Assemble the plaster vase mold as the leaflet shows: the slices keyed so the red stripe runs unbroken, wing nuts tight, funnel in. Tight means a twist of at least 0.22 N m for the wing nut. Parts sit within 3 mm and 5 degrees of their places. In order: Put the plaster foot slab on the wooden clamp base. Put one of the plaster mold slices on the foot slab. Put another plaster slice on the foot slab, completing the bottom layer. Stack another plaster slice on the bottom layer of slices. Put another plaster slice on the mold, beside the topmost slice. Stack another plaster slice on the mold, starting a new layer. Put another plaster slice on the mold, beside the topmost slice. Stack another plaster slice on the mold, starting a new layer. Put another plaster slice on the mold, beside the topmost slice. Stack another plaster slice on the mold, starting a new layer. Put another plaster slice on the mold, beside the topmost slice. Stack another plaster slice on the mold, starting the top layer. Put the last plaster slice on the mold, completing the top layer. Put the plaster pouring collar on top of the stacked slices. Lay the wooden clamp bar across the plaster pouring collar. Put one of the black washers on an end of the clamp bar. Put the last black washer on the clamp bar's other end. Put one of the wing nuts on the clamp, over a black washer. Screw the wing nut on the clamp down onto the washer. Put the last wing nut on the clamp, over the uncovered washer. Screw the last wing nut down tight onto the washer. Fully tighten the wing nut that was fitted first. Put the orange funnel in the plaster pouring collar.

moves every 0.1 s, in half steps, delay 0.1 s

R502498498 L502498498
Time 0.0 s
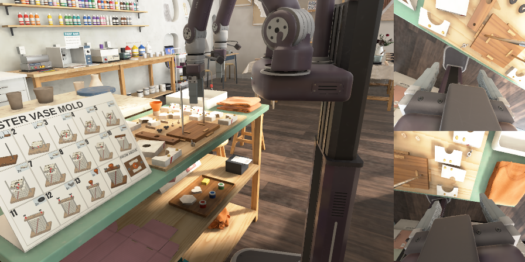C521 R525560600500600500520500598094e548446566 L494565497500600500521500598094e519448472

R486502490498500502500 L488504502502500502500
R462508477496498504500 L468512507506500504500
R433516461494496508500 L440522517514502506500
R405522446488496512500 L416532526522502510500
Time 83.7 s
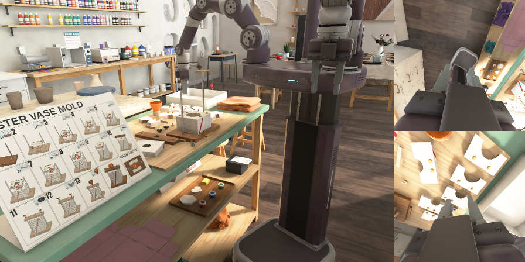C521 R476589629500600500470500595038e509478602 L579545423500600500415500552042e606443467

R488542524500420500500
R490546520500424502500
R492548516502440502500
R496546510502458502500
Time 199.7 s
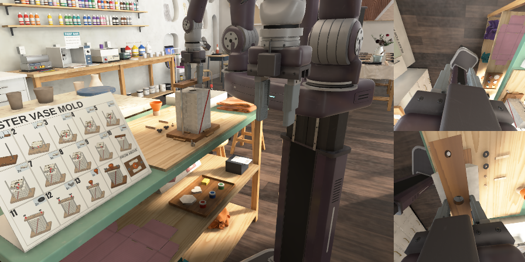C521 R492558546499600501415499553048e519441520 L531545366500600500424500565042e565443404

hold
R502514500
R502530500
R500532500
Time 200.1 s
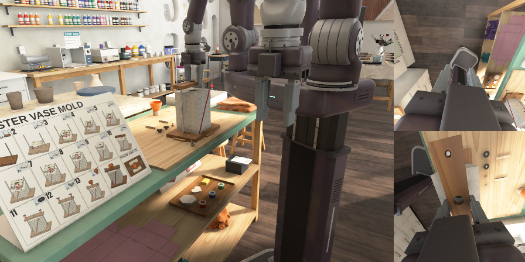C521 R492561546499600501415499553048e516443522 L531545366500600500424500565042e565443404

R500526500500500502514
R502514498500500502506
hold
hold
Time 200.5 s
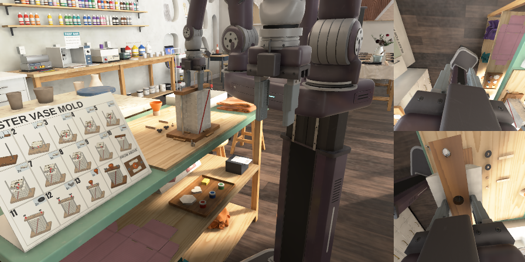C521 R492565546499600501415499553054e514445525 L531545366500600500424500565042e565443404

hold
R500492500
R500484500
R502470500
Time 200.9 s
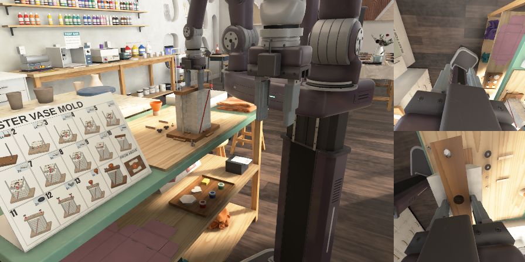C521 R492563546499600501415498553054e515444524 L531545366500600500424500565042e565443404

R498456502
R484458508
R464470515498500498480
R435492529
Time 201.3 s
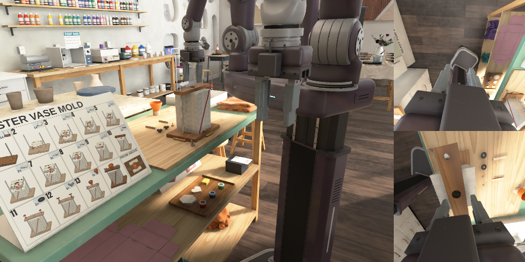C521 R488555547499600501415499553050e518441520 L531545366500600500424500565042e565443404

R413516540498502498500
R405538542
R409558538
R428580527
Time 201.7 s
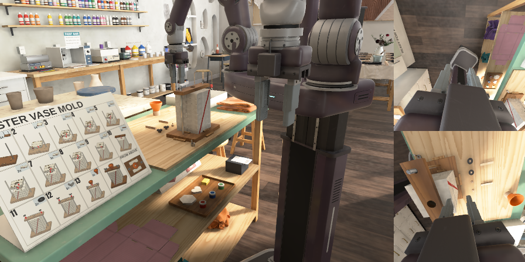C521 R469562555501600499416501554034e502450530 L531545366500600500424500565042e565443404

R446596515
R462606503
R474612498502498504500
R482612496
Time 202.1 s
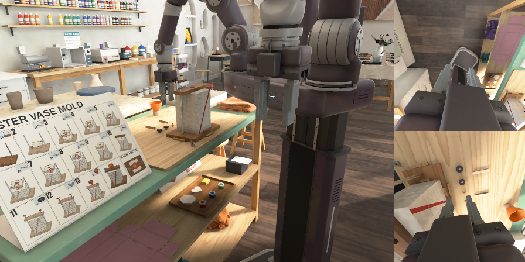C521 R459585557501600499416501554034e486466538 L531545366500600500424500565042e565443404

R488608494
R492588496
R496562498502498502500
R500532498
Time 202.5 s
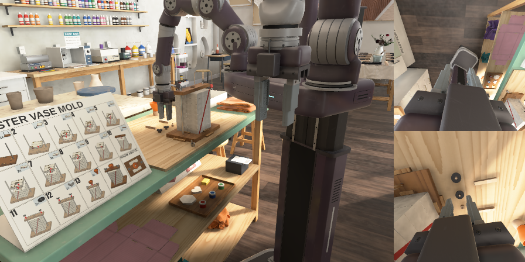C521 R456604556500600499415501553034e478482542 L530545366500600500424500565042e565442404

hold
hold
hold
hold
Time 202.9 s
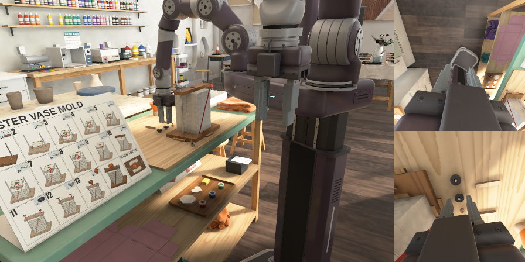C521 R457605556500600500415500552034e478483542 L531545366500600500424500565042e565443404

hold
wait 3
R502514500
R504528502
R504530502
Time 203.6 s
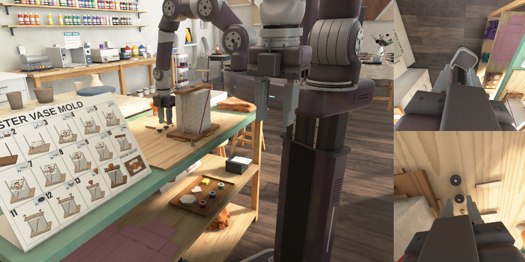C521 R457609556500600500415500552034e477486543 L531545366500600500424500565042e565443404

R502522502
R502510500
hold
hold
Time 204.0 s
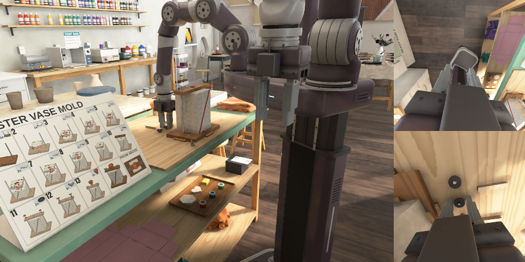C521 R457612557500600500415500552034e476489544 L531545366500600500424500565042e565443404

R502498498500500502488
hold
hold
hold
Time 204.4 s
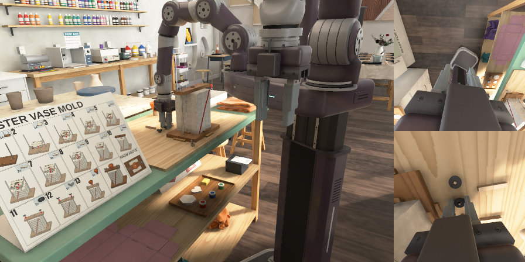C521 R457612556499600500415499552026e476489544 L531545366500600500424500565042e565443404

R502494500
R502486500
R502472500
R502456498
R502458498
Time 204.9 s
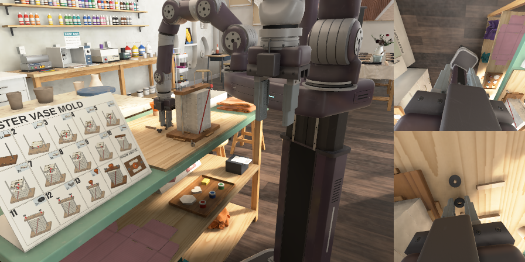C521 R457608557499600500415499553026e478484543 L531545366500600500424500565042e565443404

R502478498
hold
hold
hold
